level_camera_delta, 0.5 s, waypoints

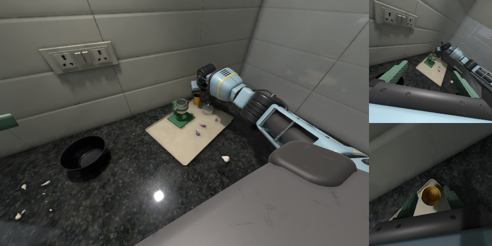R 82 439 697, -11 86 50, 98 0 22, 65. L -325 148 158, 44 30 85, 89 -24 -38, 110. Base. Head -27 45. Camera 514, 0 71 71, 100 0 0

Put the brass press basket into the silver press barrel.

R499500500500500500492
